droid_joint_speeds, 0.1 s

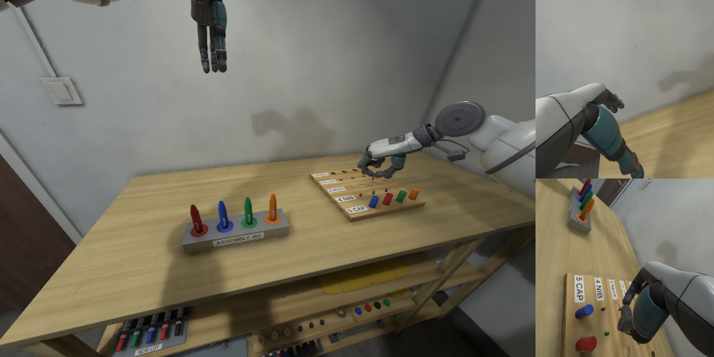R joints -7 76 60 112 96 -66 -36, 595 -590 952, 24 -15 -96, 76 65 8, 0, tips 24 44 133, 28 67 135, 9 55 83. L joints 148 6 -71 69 70 -100 58, 819 -144 1276, 0 0 -100, -100 0 0, 119, tips 22 14 152, 30 -130 154, 6 -130 154. Torso joints 290. Base. Camera 257 -37 1262, 78 -35 -52, -41 -91 0

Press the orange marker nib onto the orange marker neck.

[0.03, 0.15, -0.07, 0.46, -0.32, 0.19, 0.70, 1.00, 0.007, 0.013, 0.000, 0.000, 0.000, 0.000, 0.000, 0.000, 0.000, 0.00, 0.00, 0.00, -0.01, 0.00, 0.00, 0.00, 0.00, 0.000, 0.000, 0.000, 0.000, 0.000, 0.000, 0.000, 0.000, 0.000, -0.001, 0.000, 0.000, 0.00]
